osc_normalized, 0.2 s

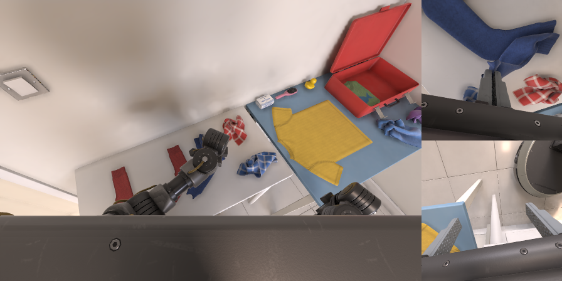R 235 -421 862, 0 0 -100, -51 86 0, 110. L 453 -22 878, 17 -2 -98, 98 -4 17, 3. Base. Head 0 60. Camera 117 0 1608, 50 0 -87, 0 -100 0

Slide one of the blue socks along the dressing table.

[0.000, 0.000, 0.000, 0.000, 0.000, 0.000, -1.00, -0.049, 0.030, -0.026, 0.014, 0.013, -0.041, 1.00, 0.000, 0.000, 0.000, 0.000, 0.000]
